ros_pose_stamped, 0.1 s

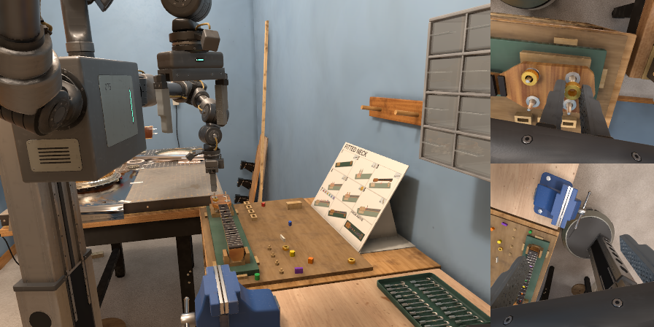R 381 -279 1342, 0 0 -100, -70 -72 0, 110. L 302 412 1003, 1 0 -100, -9 100 0, 19. Base. Camera 502 -921 1417, -5 97 -23, 100 4 -4
right_pose: {position: {x: 0.3811, y: -0.2794, z: 1.3424}, orientation: {x: 0.926, y: -0.377, z: -0.001, w: 0.000}}
right_gripper: {position: 0.1100}
left_pose: {position: {x: 0.3021, y: 0.4125, z: 1.0027}, orientation: {x: -0.045, y: 0.999, z: -0.001, w: 0.003}}
left_gripper: {position: 0.0185}
base: {forward: 0.0000, left: 0.0000, turn_left: 0.000}

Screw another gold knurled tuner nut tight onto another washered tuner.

right_pose: {position: {x: 0.3812, y: -0.2798, z: 1.3423}, orientation: {x: 0.926, y: -0.377, z: -0.001, w: 0.000}}
left_pose: {position: {x: 0.3018, y: 0.4123, z: 1.0005}, orientation: {x: -0.044, y: 0.999, z: -0.001, w: 0.003}}
left_gripper: {position: 0.0000}
base: {forward: 0.0001, left: 0.0000, turn_left: 0.000}
